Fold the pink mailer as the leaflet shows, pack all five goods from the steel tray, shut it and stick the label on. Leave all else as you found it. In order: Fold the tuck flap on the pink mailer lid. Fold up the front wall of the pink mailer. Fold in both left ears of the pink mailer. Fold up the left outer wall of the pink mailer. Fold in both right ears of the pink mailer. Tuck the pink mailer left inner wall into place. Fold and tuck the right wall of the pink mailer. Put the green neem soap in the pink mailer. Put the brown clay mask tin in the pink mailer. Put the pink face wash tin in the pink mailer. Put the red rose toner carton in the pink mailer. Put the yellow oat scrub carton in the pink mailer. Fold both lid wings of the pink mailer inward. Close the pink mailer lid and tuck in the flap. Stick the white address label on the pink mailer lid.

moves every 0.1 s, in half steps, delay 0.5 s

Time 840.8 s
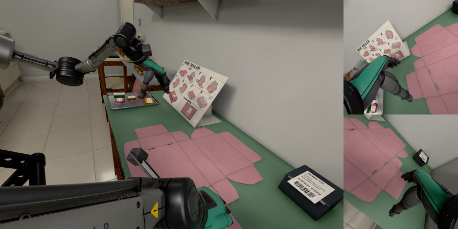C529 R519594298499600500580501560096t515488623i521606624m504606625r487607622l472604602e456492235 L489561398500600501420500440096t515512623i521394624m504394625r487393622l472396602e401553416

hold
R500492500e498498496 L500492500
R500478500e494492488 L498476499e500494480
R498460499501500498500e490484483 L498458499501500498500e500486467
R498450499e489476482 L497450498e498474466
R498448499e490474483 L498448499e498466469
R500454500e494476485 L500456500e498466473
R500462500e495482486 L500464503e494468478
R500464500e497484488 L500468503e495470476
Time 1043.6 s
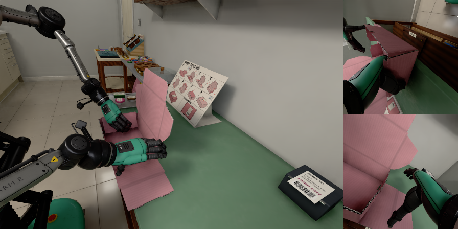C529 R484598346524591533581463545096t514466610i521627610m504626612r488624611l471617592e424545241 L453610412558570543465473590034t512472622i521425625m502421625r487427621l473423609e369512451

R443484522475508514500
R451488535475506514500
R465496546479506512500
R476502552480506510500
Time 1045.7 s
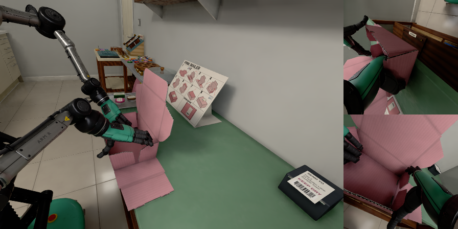C529 R468601359509599505588490546096t516463606i521630607m504631608r488631604l469625583e429556261 L453610412558569543465473590034t512472622i521425625m502421625r487427621l473423609e369512451

Rt499500500i500491507m500490508r500492507l502493508 L502504501t501495499i500503500m500502499
Rt500501501i500492506m500491507r500494506l501496505 L500500500t500501500i500499500m500499500r500499500l500499500
Rt500505504i500500499m500498500r500497503 L501496498500500500500t500501500i500499500m500499500r500498500l500498500
Rt500507506i500501499m500496501r500499500l500499501 L502490497498500499500t500502500i500498500m500498500r500497500l500497500
R498508499499500504500t500508506i500501499r500498501l501498502 L505488494494494498500t500502500i500498500m500498500r500497500l500497500
Rt500505504 L506488492490490497500t500508500i500496500m500494500r500494500l500495500
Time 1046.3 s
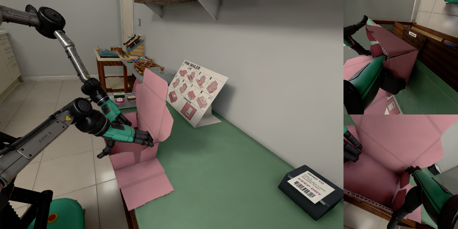C529 R468601359509600504588491546096t515463605i521628609m504631608r488629606l470624585e429556261 L453610412558569543465473590034t512472622i521424625m502421625r487427621l473423609e369512451

Rt501504502 L506488492485488496500t501515501i499493500m502492500r500492500
Rt501503502r500499501l500499501 L507488490482486497500t502516501i499493500m502492500r500493501
L507488490484484495500t503514501m503494500l500497500
L506488492483484492500t503509501i500498501
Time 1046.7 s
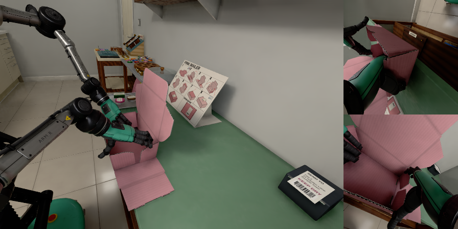C529 R469601359509600504588490546096t515467609i521624611m503630609r488624610l471620590e429555261 L454609411558569543465474590040t512475622i521421625m502419625r487425621l473420609e368512451

L501484496478486489500t502502501i500503501
L497480500476486485500t501490500i500505500m500502500
L495478504476486482500t500484500i500507500m499504500r500501500l500501500
L493480502479486482500i500505500m499506500
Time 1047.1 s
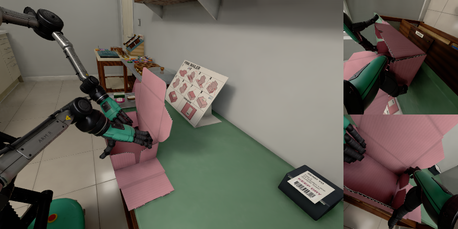C529 R468601359509600504588491546096t515470611i521624612m503629609r488622612l471619591e429555261 L454607409556572540457484589061t513488623i521413625m503411625r487417621l473416609e365515452

L495488504487490488500t500487500i500505500m499508500
Rt500502501i500499501m501497502 Lt500487499i500506500m500509500
Rt500502502i500498501 L502498501t501486499m500510500
Rt500503502i500498501 Lt501484499i500506500
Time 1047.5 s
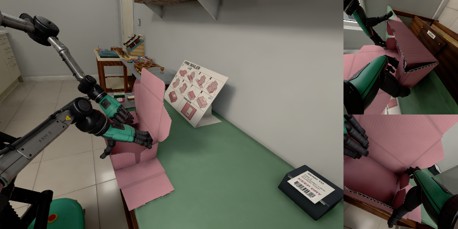C529 R469601359509600504589491545096t515470612i521624612m503629609r488622612l471618591e429555261 L455603408558574535447502585069t516495624i521414626m505407625r487416622l472414609e356522454

Rt500503502i500498501m500496502r500499501
Rt500504502i500498501m500495502l500499501 Lt501482499i499507500m499511500
R500500500500500500500t500504503i500497502m500495503 L500500500500500500500t501481498i499508499m499511499
Rt500502501i500499501 Lt501480498
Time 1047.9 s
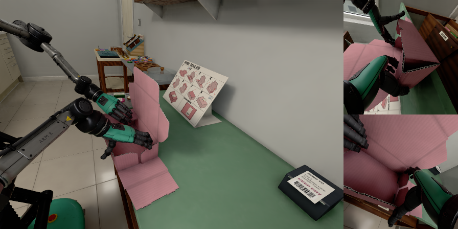C529 R469602359508600504589491546096t515472613i521623612m504628610r488622612l471618591e429556261 L454600408562572531442516580065t515491624i521416625m505406625r487417622l472415609e347529453

Rt500497499i500502500m501498502r500499500 Lt502479498i499509500m499512499
Rt500498499i500500501m501497503r500498501l501498502 Lt502478497
Rt500501501i500497502m501495504 Lt502476497i500509500
Rt500505502 Li500510499m500512499
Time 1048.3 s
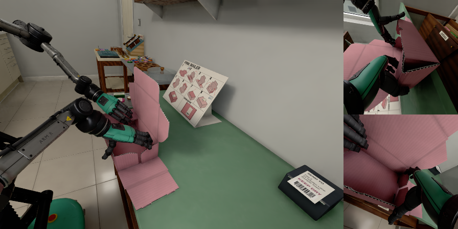C529 R469602359508600504589491546096t515475615i521621613m503628610r488621613l471618592e429556261 L454601408562572531442516580064t515491624i521416625m505407625r487417622l472415609e347529453

Rt500506502i500496502m500493503
Rt500506502i500497502m500493503 Lt502478497i499508500
Rt500505502i500497502 Lt502479497i499507500
Rt500505503i500497502m500492504 Lt502481498i499506500m499511499
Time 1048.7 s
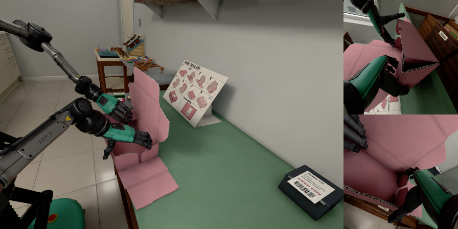C529 R469601359509599504588490545096t515475616i521621614m504626612r488620613l472616593e429556260 L454601408562572531442515580063t515490624i521417625m504407625r487417622l472415609e347528453

Rt501505502i500496501r500496503l500497502 Lt502483498
R500504500t501506502i500496501m500491504l500497503 Lm499510500
R502506501t500502500i500499501r500496503 Lt501484499i500506500
R503508502t500495498i501503499m501494503 Li500505500
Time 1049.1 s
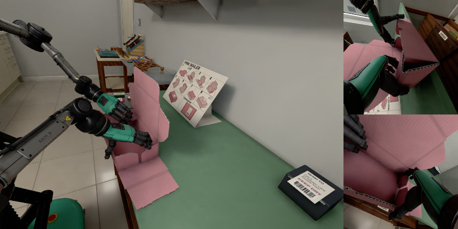C529 R469601359509599504588490545096t515483619i520615617m504625613r488619614l472615594e429556260 L454601408562572531442515580063t515490624i521417625m505407625r487417622l472415609e347528453

R506508502t500494498l500499501
R506510502i500502500m501494504r499499501l500498501
Rt500499500i500500501 Lt502482498i499507500m500510499
Rt500502501i500498501m501495504r500498501l500499501 Lt502481498
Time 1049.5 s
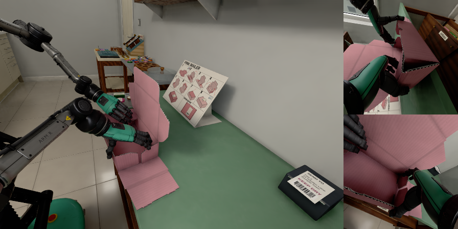C529 R469601359510599505588489546096t515487620i520611619m503624614r488616616l472612596e429556261 L454601408562572531442515580063t515490624i521417625m504407625r487417622l472415609e347528453

Rt500505502i500496502m501494504r500498501l500499501
Rt500506502
Rt500502501i500499501m501495503
R502500501500500500500t500499500i500501500 L502500501500500500500
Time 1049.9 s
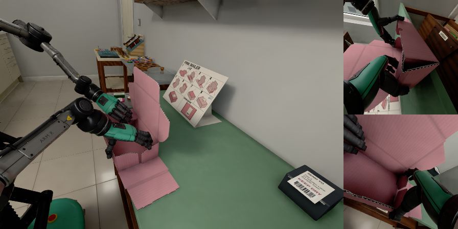C529 R470601360511599505588488545096t515482619i521615618m503621615r487614618l472610598e429556261 L454600408562572531442515580063t515490624i521417625m504407625r487417622l472415609e347529453

Rt500499500r500499500
Rt500501500i500499500m500495502r500498501l500499501
R500502500i500498501m500496503l500498501
Rt501502501
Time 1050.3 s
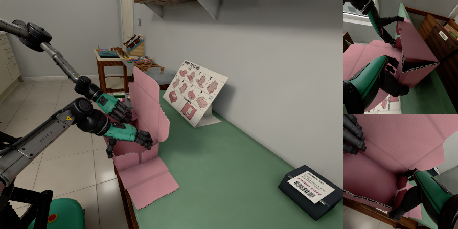C529 R470601360511599505588488545096t515485620i521611620m503620616r487612619l472609599e429556261 L454601408562572531442515580063t515490624i521417625m504407625r487417622l472415609e347529453

R500504500t500503501i500499501
R500508500498500506500t500504502i500498501m500495502r500501500l499502499 Lt501482498
R500512500t500506502i500497501m500494502r500498501l499499501
R501514498497500508500t501507502i500497501m501493503
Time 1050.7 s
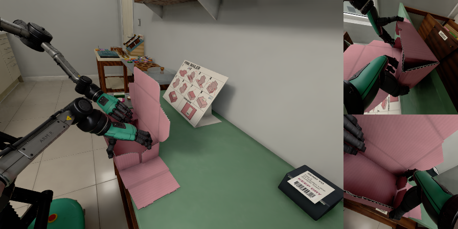C529 R470600360513599505588486545096t515484620i521611620m504617618r487611619l472609599e429556261 L454601408562572531442515580063t516490624i521417625m504407625r487417622l472415609e347528453

R503514500t501508502i500497501m501493502 L501498498
Ri500497501m500497501r500498501l500498501
Rt500505501r500498501 L500498497498500499500t500483498i500506500
Ri500498501m499499501
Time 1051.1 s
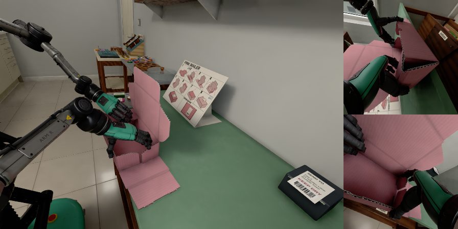C529 R470600360512599505588487545096t514486621i521609622m503617619r487610620l472608600e429556261 L454601408562572531442515580063t516490624i521417625m504408625r487417622l472415609e347528453

Rt501505501i500498501m500498501 Lt500483499
Rt503514503 Lm500509499
Rt504514503
hold
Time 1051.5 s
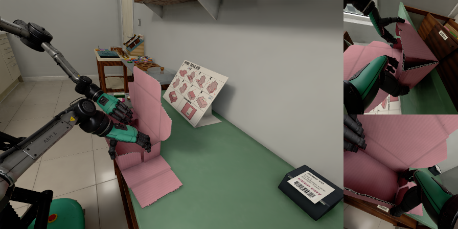C529 R470602360509600504589490546096t514492622i521606623m504610622r487609621l471605601e429556262 L454601408562572531442515580063t516490624i520417625m504408625r487417622l472415609e347528453

Rr501499500
hold
hold
hold
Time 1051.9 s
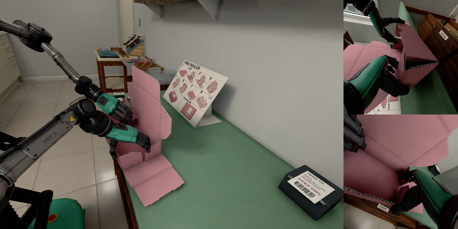C529 R471602360509600504589490546090t515500624i521604624m504608623r487608621l472605602e429556262 L454601408562572531442515580063t516491624i520418625m504409625r487417622l472415609e347529453

hold
hold
hold
L501498496t500491500i500503500m501504500
L502498494t500499500i500501500m500501500
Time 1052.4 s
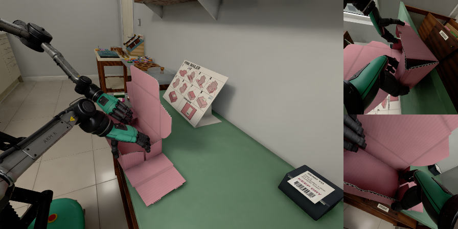C529 R470602360509600504588491546087t515504625i521603624m505608623r487607621l472605602e429556262 L454601408562572531441515580063t515491624i520418625m504409625r487417622l472415609e347529453

L503498492t500501500i500499500m500499500r500499500l500499500
L503498492t500501500i500498500m500498500r500498500l500498500
Rt502504500 L505498494t500501500i500497500m500497500r500497500l500497500
Rt502506501 L505498494t500501500i500497500m500497500r500496500l501499500
Rt503508501 L505498494t499508500i500488500m500492500r500489500l500493498
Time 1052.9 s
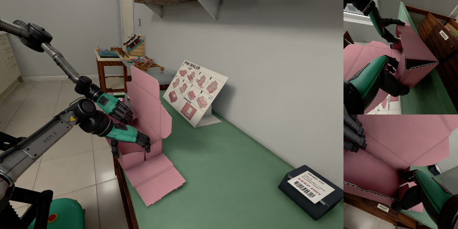C529 R470602360509600504588490546087t516504625i521603624m505608623r488607621l472605602e429556262 L454600408562572531442515580064t515492624i520418625m504409625r487417622l472415609e348529453

Rt503508501 L504498495t499511500i501487500r500489500l500492498
Rt502508500 Lt499511500m500496500
Rt502506500 Lt500504500i501498500m500501500l500497499
Rt502507500 Lt500501500m500504500l500498499
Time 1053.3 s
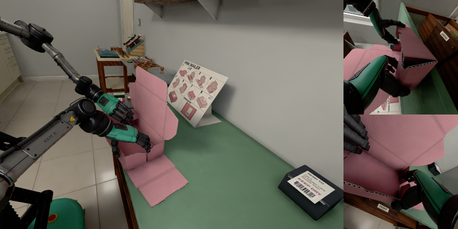C529 R470602360509600504589490545084t517507625i521603624m504608623r488607621l472605602e429556262 L455600406562572531442516580070t516495624i520414625m504406625r487414622l472412609e349529453

Rt502507500 L500498500498498499500t501490502i500504501m500502500r500503500l500501500
R500498500500500497500 L500496500494490495500t501480502i500509501m500503500
R499496502 L500492500492484491500t501473502i500513502m500505501
R499496502 L499490502491480488500t501480501i500509501m500504501
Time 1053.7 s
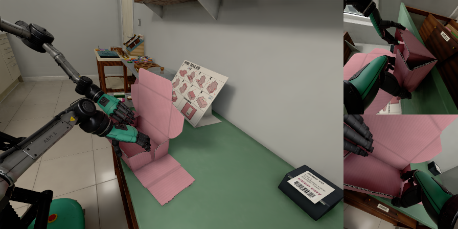C529 R470602360509600504589490545075t519516626i521603624m504608623r488607621l472605602e429556262 L456600406562572531442516580092t514508624i521401625m504400625r487403622l472404607e350529453

L500488503490480487500t500488499i499508500m500504500r500503500l500502501
L500490503488480489500t500497499i499505500m500500499
L502490501488480489500t500502499i499502500m500498499
L502490501488480489500t500504500i500499500m500497500
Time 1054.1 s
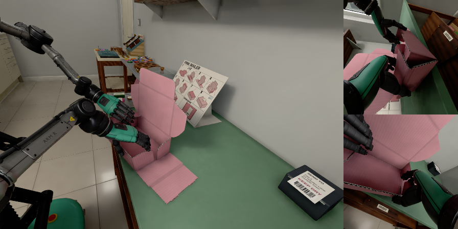C529 R471602360510599504588489545069t520521626i521603624m504608623r488607621l471605602e429556262 L456599406562572531439519576077t515497626i521407626m504403625r487406622l472405607e348531452

L500490503492482491500t500501500i500502500m500501500r500501500l500501501
L499494502496488495500i500502500r500504500l500504502
L500498500500496497500t500500499i500501500
hold
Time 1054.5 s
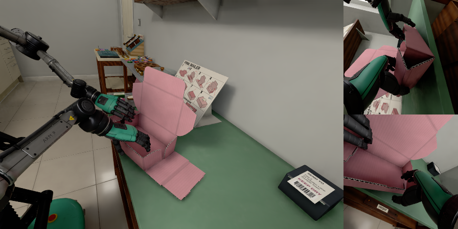C529 R470602360510599504588489545068t521523626i521603624m504608623r488607621l471605602e429556262 L456597406563569535430531564070t515493625i521410626m504407625r487408622l472407607e343538450

Lt500501500i500499500
Li500500499r500502500l500501500
Lr500502500
R498498499 L497498498t500499500
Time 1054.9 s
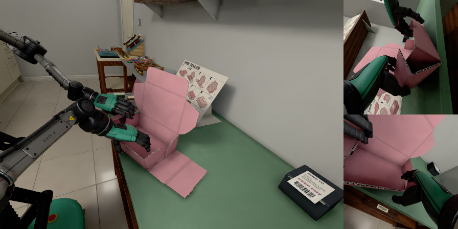C529 R470602360510599504588489545068t521523626i521603624m504608623r488607621l471605602e429556262 L456595407563568538426538555072t515496625i521410626m504407625r487411622l472409609e341542447

Lr501500500
hold
hold
Rt494481498i500486501m500482502r499486501l501487507
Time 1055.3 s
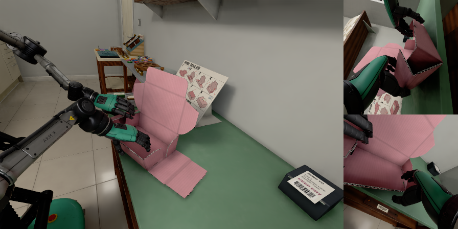C529 R470602360510599504588489545068t521523626i521603624m504608623r488607621l471605602e429556262 L456595407563568538426539555074t515498625i521410625m504407625r487412622l472412609e341542447

Rt494475498i500492501m500487502r500491501l501493504 Lt500502500i500497501m500498500r499497500l500497499
Rt495473498i500500501m500496502r500498500l501498501 Lt500505500i500493501m500496500r499493500l500492497
Rt498478498i500512500m500511501r500510499l500508496 Lt500507499i500492500m500495500r500490500l500492497
Rt499481495i500515496m499516497r500515496l500511494 Lm500496500r500492500l500494498
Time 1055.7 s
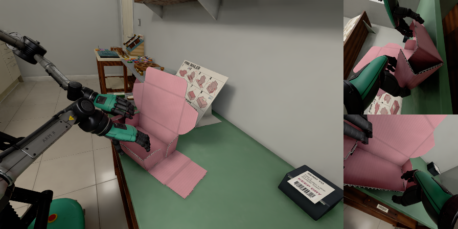C529 R470602360510599504588489545068t521523626i521603624m504608623r488607621l471605602e429556262 L456595407563568538426539555074t515498625i521410625m504407625r488412622l472412609e341542447

Rt500484493i500516492m500514494r500515494l500513491 Lt499503500l500497499
Rt500483491i500518489m500518489r500515491l499514489 Lt500501500l500498499
Rt500483488i500515489m500515489r500514490l498515487
Rt499486490i500513490m500515489r500514489
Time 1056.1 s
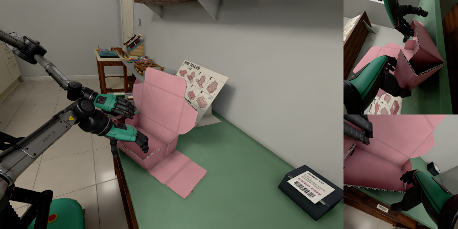C529 R470602360510599504588489545092t515494624i521601625m504600626r488602622l472600604e429556262 L456595407563568538426539555084t515502625i521404626m504404625r487405622l472405607e341542447

Rt500491492i500509493m500509493r500510492
Rr500506495l499504495
Ri500502498l499504495
Rt500499498
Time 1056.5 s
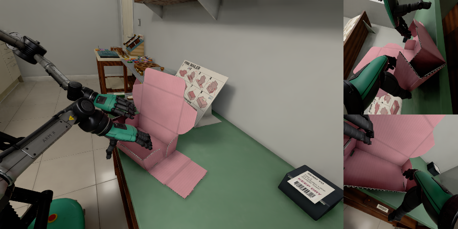C529 R470602360510599504588489545096t515473615i521621614m504621615r487621613l472616593e429556262 L456595407563568538426538555089t515505624i521402625m504402625r487401622l472403606e341542447

Rt500500499
hold
hold
R499500502499498502500
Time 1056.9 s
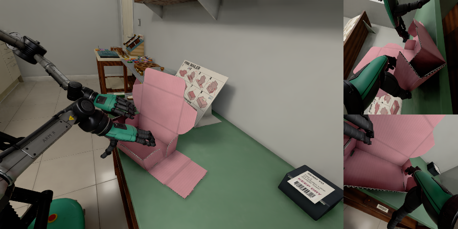C529 R470602360510599504588489545096t515464607i521630607m504630609r487631605l470622587e429556262 L456595407563568538426538555089t515505624i521402625m504402625r487401622l473404607e341542447

R497498510493490510500
R497496520487482518500
R498496523484480521500
R496498522486480522500
R496498522486480522500
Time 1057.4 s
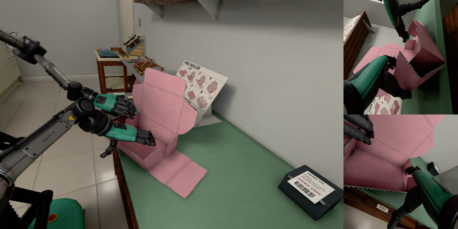C529 R470602360510599504588490546096t515464606i521630607m504630609r487631605l470624585e429556262 L456595407563568538426538555089t515505624i521402625m504402625r487401622l473404607e341542447

R496496522486480522500
R496496522484478521500
R496498522484480521500
R496504519487482518500
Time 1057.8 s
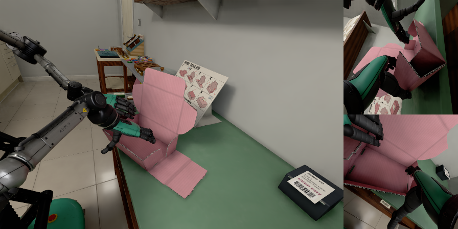C529 R469601364497600494582505557096t515464606i521630607m504630609r487631604l470624585e433555267 L456595407563568538426538555089t515505624i521402625m504402625r487401622l473404607e341542447

R498512513489486514500
R501524506493490510500
R502534501496494505500 L501498498
R501536498499496502500 L502496497
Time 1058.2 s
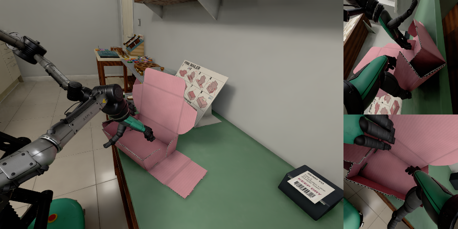C529 R467601369482596479568527568096t515464606i521630607m504630609r487631604l470624585e439552279 L456595407563568538426538555089t515505624i521402625m504402625r487401622l473404607e341542447

R500530500 L504494495498498499500
R500516500500500500500 L501492498490492493500
R501506498500496500500 L499494504484486488500
R504508491502484497500 L497496508482484487500e487516490
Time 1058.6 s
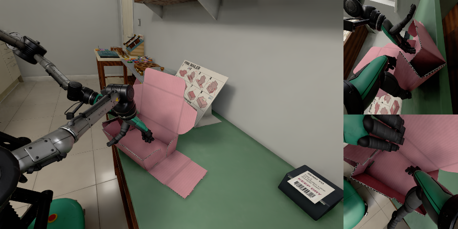C529 R467605370477593472560537571096t515464606i521630607m504630609r487631604l470624585e440552284 L456595407563568538426538555089t515505624i521402625m504402625r487401622l473404607e341542447

R505510486505470496500m500502499 L498494509485484486500
R508510486507464498500 L500494507485484486500
R508508486507464498500m502502500 L500494507482482487500
R511506486507464498500 L498494509482482487500
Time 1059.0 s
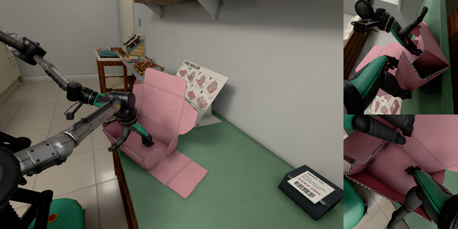C529 R467609370477593472558536573096t515464606i521630607m504629608r487631604l470624585e439553285 L456594406564567537425545548089t515505624i521402625m504402625r487401622l473404607e339544446

R511506488506464499500 L498496506487486488500
R512504487506464499500m502500501 L499498502493492492500
R514504488508464499500m502499501e508486486
R518506489508464499500m501499501 L502500501500500500500
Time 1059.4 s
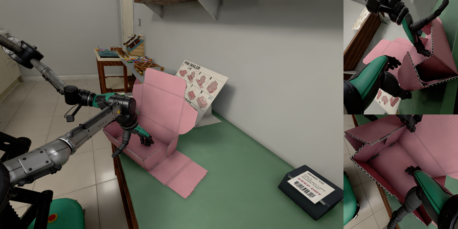C529 R470611367488595473540530587096t515464606i521630607m503631607r487631604l470624585e440552279 L456592408566565537425558532089t515505624i521402625m504402625r487401622l473404607e337548443

R519506492508464499500m499499500
R515506494509466502500
R515504494509470502500
Rt499500501
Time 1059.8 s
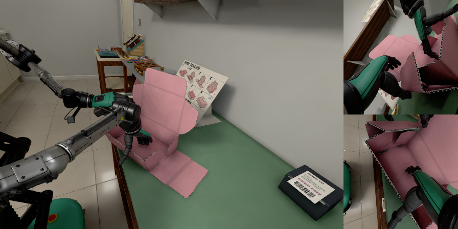C529 R472612365496597476516524596096t516463606i521630607m505632608r487631604l470624585e441550276 L456592409568563537427565523089t515505624i521402625m504402625r487401622l473404607e336550441

R503500500503494500500
hold
hold
R498476493506508499500t499500500 L498470499500500510500t500495500i500505500m500504500r500503500l500504502
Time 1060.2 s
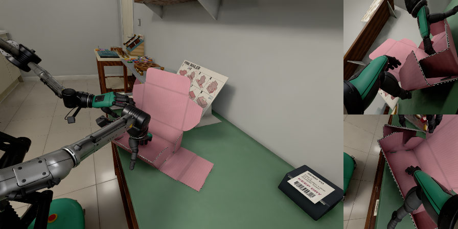C529 R476613364502598482491518598096t515464606i521630607m504631608r487631604l470624585e442548276 L456592409568564537427565523089t515505624i521402625m504402625r487401622l473404607e336550441

R494454488511514498500 L499442494499502522500t500489500i500511500m500510500r500509500l500509503
R495448486515516496500t501500500 L508440486498502526500t500487500i500513500m500512500r500511500l500512502
R501454488516516495500 L518456479497504528500t500487500i500513500m500512500r500511500l500505501
R513468490518518496500 L515476484498504519500t500496500i500502500m500501500r500508500l499501499
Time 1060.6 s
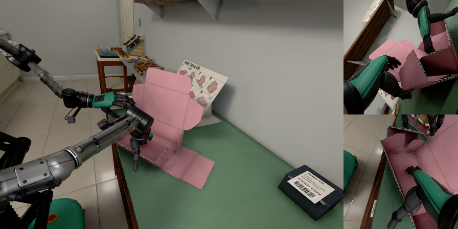C529 R477613364503599483488517598096t514463607i521630607m504631608r487631604l470624585e442548276 L456592409568564537427564523089t515505624i521402625m504402625r487401622l473404607e336550441

R523480492521522496500 L509490492498502509500t500485500i500507500m500504500r500507500l499501499
R526486492522524494500 L524494485498500516500t500497500i500503500m500504500r500503500
R527488490522524494500 L546488472498502529500t500491500i500506500m500504500r500503500
R530490490524524495500 L556486462499504534500t501481497i500511499m500508499
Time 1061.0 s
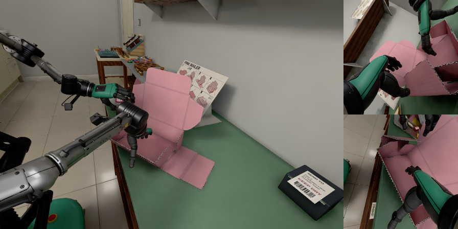C529 R476604362503600492498508600096t514463607i521630607m504631608r487631604l470624585e441547268 L457582407558573536418553523066t515494624i521413625m504412625r487411622l473416610e339545445

R532492491525524494500 L557490461498504533500t500503500i500499500m500502500e598480479
R529492492523524492500 L561508459497502530500
R526492492523524492500 L563528460497502528500
R527496490523524492500 L559542462498502523500m500499500
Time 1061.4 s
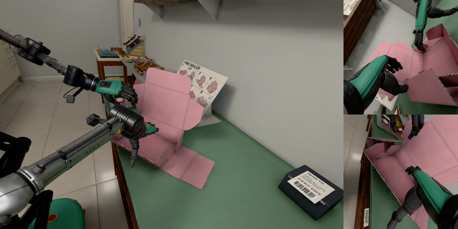C529 R482599361508599509517490598096t515463607i521630607m504631608r487631604l470624585e437547259 L462579403545583534411539524050t515484624i521421625m504418625r488418622l472417609e351542445

R530506487522524494500 L551552469497502518500
R529512484522524494500 L534564478498502509500
R526518485520522493500 L517572490
R520528490514516495500 L507576498
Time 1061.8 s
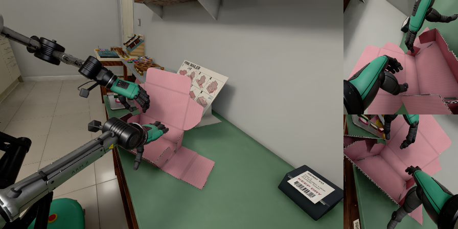C529 R488597360514596522532474591096t515463607i521630607m504631608r487631604l470624585e433549255 L474581395527591532405519526048t515484624i521421625m504421625r488419622l472417609e367540441

R511534498507508498500 L503572500e500520480
R507522500504504498500 L501560498
R502508501 L500546500
L498538499
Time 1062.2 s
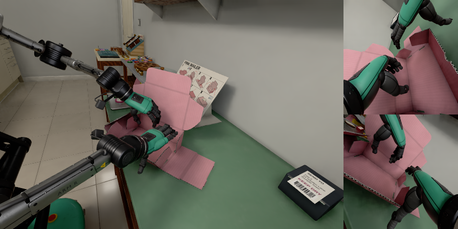C529 R495599357524590536548456576096t515463607i521630607m504631608r487631604l470624585e425554252 L483595389517594531404508527052t515487624i521420625m504420625r488419622l472417609e381543428

L498534499
L500532500500500500500
L499534502
L498536506
